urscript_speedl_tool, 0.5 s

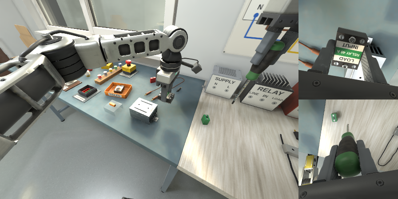R 300 110 278, 0 100 0, 100 0 0, 29. L 71 287 345, 0 100 0, -49 0 -87, 43. Base. Head 6 42. Camera 398, 0 67 74, 100 0 0

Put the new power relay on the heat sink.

speedl(in_tool([0.000, 0.000, 0.000, 0.00, 0.00, 0.00]), a=5) # right
rq_move(211) # right
speedl(in_tool([-0.139, 0.100, 0.014, 0.00, 0.00, 0.00]), a=5) # left
rq_move(178) # left
set_base([0.000, 0.000, 0.000])
set_head([0.00, 0.00])
